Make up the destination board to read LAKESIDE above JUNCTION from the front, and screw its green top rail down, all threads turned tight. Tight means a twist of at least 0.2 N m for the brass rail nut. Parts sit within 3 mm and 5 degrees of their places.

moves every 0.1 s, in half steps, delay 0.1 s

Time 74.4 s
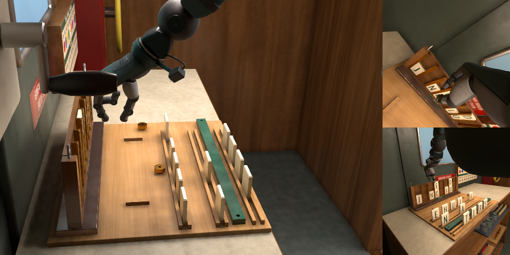C526 R465602462492597523402496482011t516529624i515565626m506544571e562492452

R605546467496500496500m500500502
R605546467496500496500m500500502
R604544469496500496500
R605544470496500496500
R604544469496500496500
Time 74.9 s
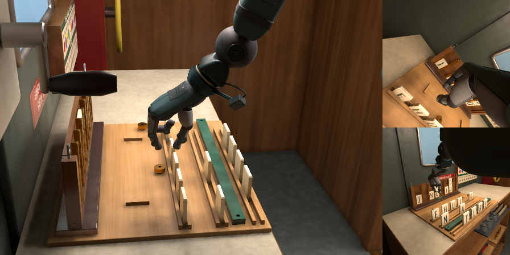C526 R492613454494598520402498483010t515529624i515565626m507544574e565484449

R598542468496500496500
R578534474
R554524484497500497500
R530514490
R516506496
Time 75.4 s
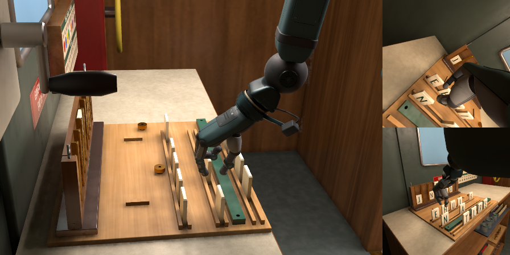C526 R515623447497599516402500483010t515529624i515565626m507544574e565485446

R506502497
hold
hold
hold
R501522499501498501500
R501546499t500505500i500494500
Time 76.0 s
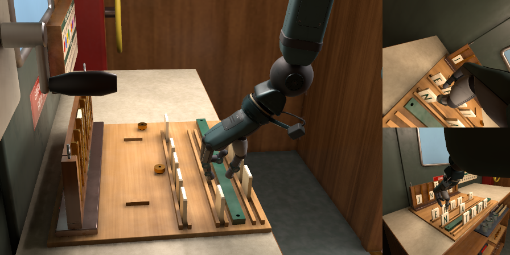C526 R516624447497599516402500483010t515529624i515565626m507544574e564486446

R501556499
R500550500501498499500t500505500i501494500
R500530500t500505500i501494500
R503510500500500500500t500504500i501494500
Rt500505500i501494500
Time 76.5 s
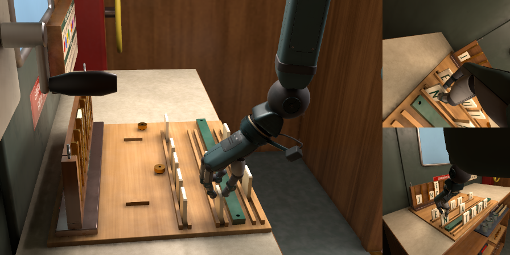C526 R516635447497598517402501481002t515534624i516558626m506544574e560495446

Rt500501499i500497499
R500500500t501505498i501494498m500500499
Rt501509497i501491496m500500497
R500496500t501510497
R500478500t501511497i502491497m500500497
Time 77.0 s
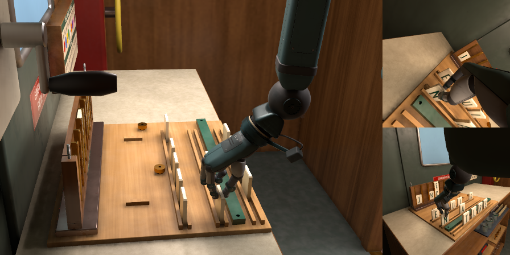C526 R516635447497598517402500481000t515536624i516554626m507544572e560495446

R500454500t501510497m500500497
R500426500m500500497
R503412500m500500497
R503424500
R500448500m500500497
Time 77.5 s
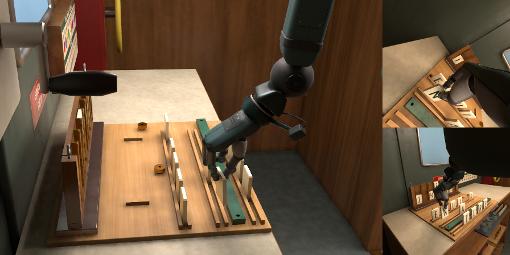C526 R516621446497598517402500481000t515537624i517555626m507544568e566483446

R499472501
R500486500
R500494500m500501497
R500496500
hold
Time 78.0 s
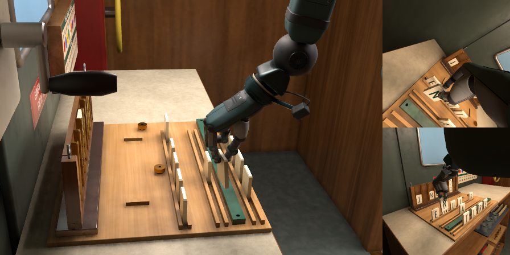C526 R516614446497598517402500481000t515537624i517555626m507544565e570477446

hold
hold
B503500500
B510500500
B522500500
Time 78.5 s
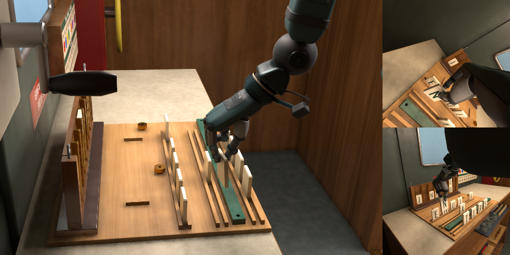C526 R516613448497598517402500481000t515537624i517555626m507545563e570476447

B534500500
B545500500
B554500500
B561500500
Rt503509497 B566500501
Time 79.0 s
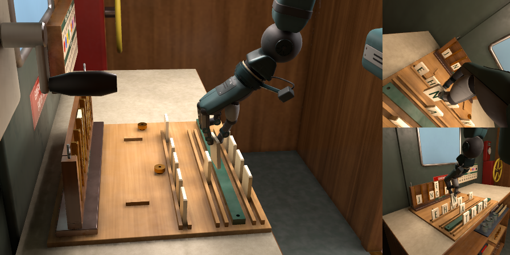C526 R513613468497598517402500481000t515537624i517555626m507545563e568476464

B569500501
B570500501
B568500500
B565500500
B559500500
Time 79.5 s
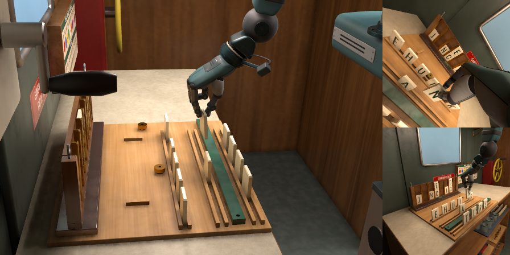C526 R507613506497598517402500481000t516537624i517555626m507545563e561476505

B551500500
B541500500
B530500500
B518500500
hold
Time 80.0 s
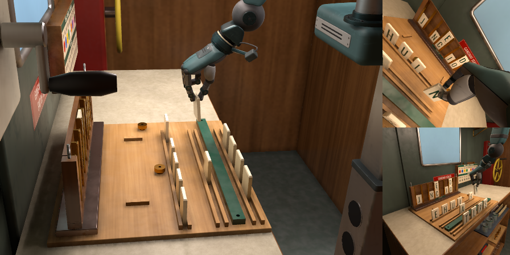C526 R504614525497599517402500481000t516537624i517555626m507545563e558476524

hold
hold
hold
hold
R480490505
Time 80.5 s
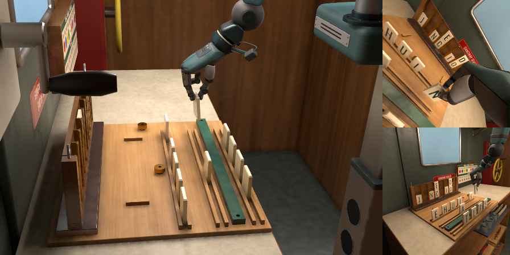C526 R504613525497598517402500481000t516537624i517555626m507545563e558476524

R456480509501502501500
R431468518500504503500
R415462525500504503500
R404458527500504503500
R402458526501504504500
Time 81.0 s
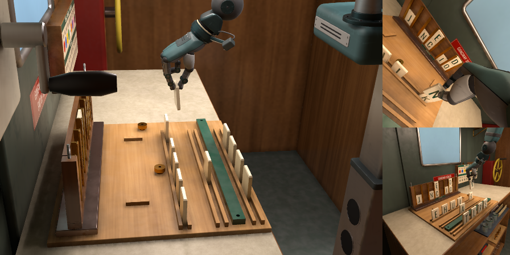C526 R486606529496598517401499484000t516537624i517555626m507545563e559476526

R402456526500504506500
R404456527500504506500
R404456527
R405458526501504504500
R404458524500504506500
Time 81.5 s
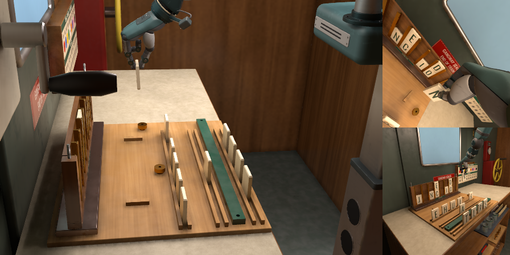C526 R464596535494598518401496486000t516537624i517555626m507545563e556480528

R402462523
R399474515501500504500
R401486505
R419498498
R442504495
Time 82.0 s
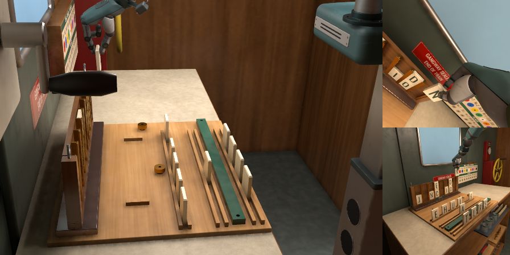C526 R438589539492598518401494488000t516537624i517555626m507545563e548494530

R470510495500498503500
R489512497
R499512499
hold
R501502499
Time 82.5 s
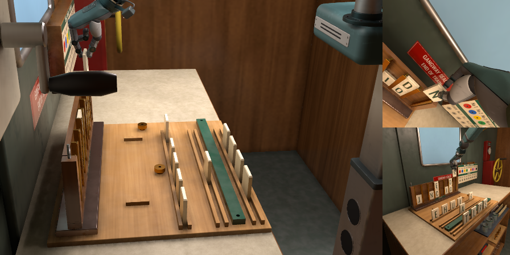C526 R432592538491598518401493487000t516537624i517555626m507545563e545503529

R500500500
R501500501
R501500501
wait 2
R499504496
R497506494
